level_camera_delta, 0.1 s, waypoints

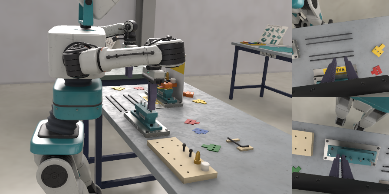R 45 442 1382, 0 100 0, -37 0 93, 7. L -73 404 1816, 0 100 0, -40 0 92, 29. Base. Camera 546, 1 28 96, 100 -5 0

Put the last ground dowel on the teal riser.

R500500500500501500505 L483515552500481500529 B500500500
